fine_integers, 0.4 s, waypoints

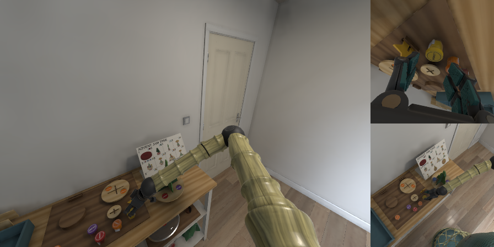R 676 7 111, 36 44 -82, -77 64 0, 62. Camera 132 -44 827, 81 -43 -40, -47 -88 0
67624,717,11080,-10885,23309,3419,6165

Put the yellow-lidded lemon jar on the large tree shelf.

68910,2311,4996,-10887,23309,3431,6163
